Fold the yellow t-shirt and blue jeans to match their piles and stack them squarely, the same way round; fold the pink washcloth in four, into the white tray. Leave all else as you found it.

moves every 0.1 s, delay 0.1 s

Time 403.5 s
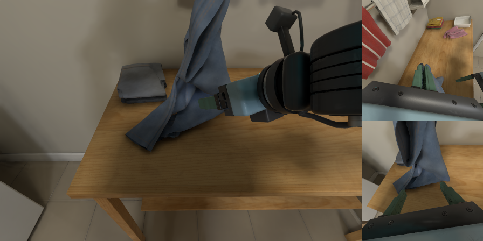C545 R520554318467564569590500543086e614513270 L518501351568560542519542411005e432512287 E500545

hold
hold
hold
hold
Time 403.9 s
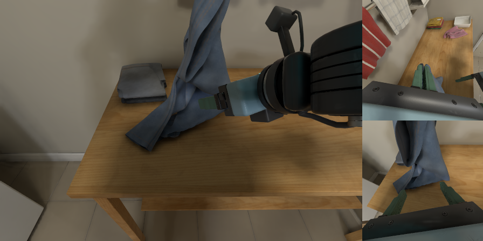C545 R520554318467564569590500543086e614513270 L518501351568560542519542411005e432512287 E500545

hold
hold
hold
hold
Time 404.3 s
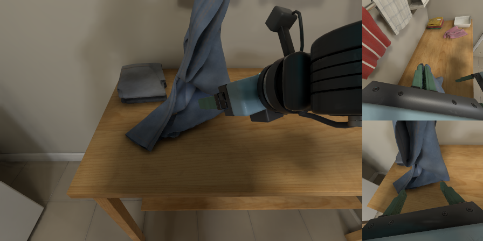C545 R520554318467564569590500543086e614513270 L518501351568560542519542411005e432512287 E500545

hold
hold
hold
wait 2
R496498503501499501496
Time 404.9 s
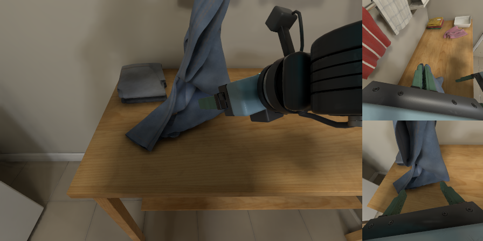C545 R520554318467564569590500543086e614513270 L518501351568560542519542411005e432512287 E500545

R492495506503497502493
R490494509504496502500
R489494510504495503495
R488495511505494503500
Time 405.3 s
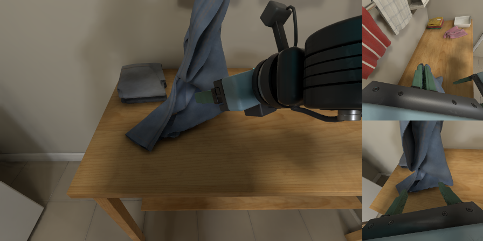C545 R516552321462560570588500547074e613514271 L518501351568560542519542411005e432512287 E500545

R487496512505494503495e497503504
R486497512505494503500
R487497513506493504495
R487498513506493504500
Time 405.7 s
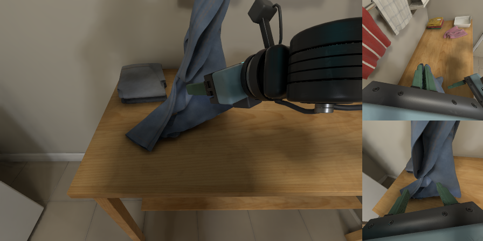C545 R510550327453553570583500556064e612516273 L518501351568560542519542411005e432512287 E500545

R488499514505495503500
R488501513503497502500
R489503513
R490505512e489501508
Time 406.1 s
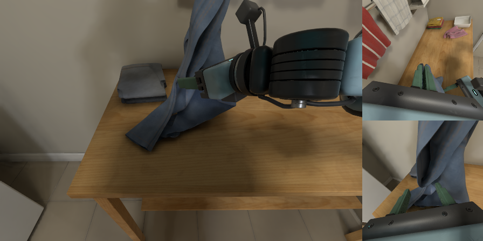C545 R505550333446547570579500561064e610520276 L518501351568560542519542411005e432512287 E500545

R490508511500500500497e489501508
R492509511
R493509510
R494509509
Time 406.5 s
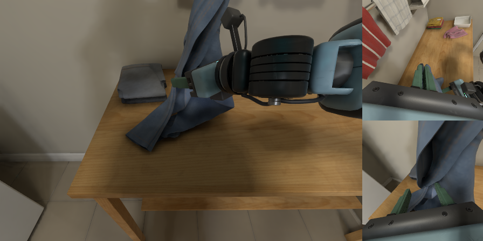C545 R501554338446547570579500561061e605522280 L518502351568560542519542411005e432512287 E500545

R495507507
R498504503
R500501501
hold
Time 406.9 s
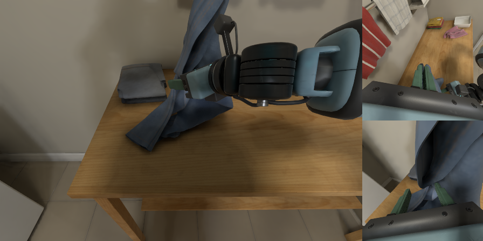C545 R500557340446547570579500561061e603524282 L518502351568560542519542411005e432512287 E500545

R500500500
hold
hold
hold
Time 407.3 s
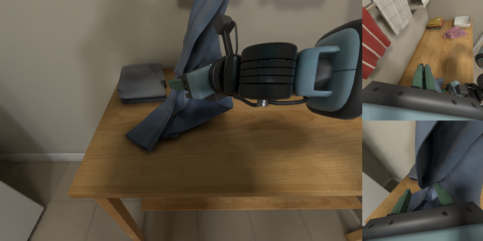C545 R500557340446547570579500561061e603524282 L518502351568560542519542411005e432512287 E500545

hold
hold
hold
R499499500498502503497
R499499501496503506493
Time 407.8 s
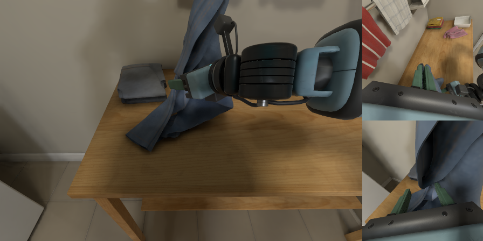C545 R500557340446547570579501561061e603524282 L518502351568560542519542411005e432512287 E500545

R498499502494505507500
R498499503493506508496
R496500503493506510500
R496500504493506510500e496505503
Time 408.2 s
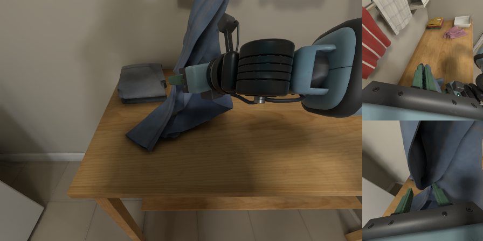C545 R499556341446547570583516554050e602526283 L518502351568560542519542411005e432512287 E500545

R496500505494506508500
R496500506495505507500
R496501507496504506500
R497501508496503505497
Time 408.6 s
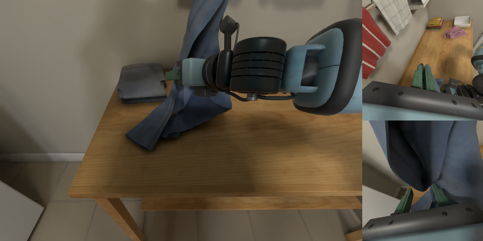C545 R497556344446547570584530545050e600529284 L518501351568560542519542411005e432512287 E500545

R497502507497503504497
R497502506498502504500
R498501504499501502500
hold
